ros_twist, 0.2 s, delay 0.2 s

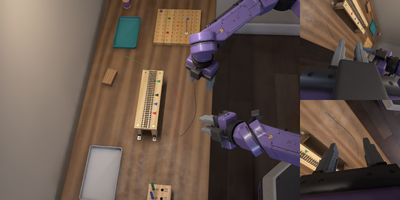R 568 -144 155, 0 0 -100, -87 50 0, 56. L 547 51 223, 62 -48 -62, 26 -62 74, 24. Camera 557 600 1281, 14 -50 -85, -99 -12 -9

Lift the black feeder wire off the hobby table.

right_twist: {linear: {x: 0.021, y: 0.048, z: -0.113}, angular: {x: 0.00, y: 0.00, z: 0.72}}
right_gripper: {position: 0.056}
left_twist: {linear: {x: 0.046, y: -0.009, z: -0.043}, angular: {x: -0.50, y: -0.36, z: 0.31}}
left_gripper: {position: 0.024}
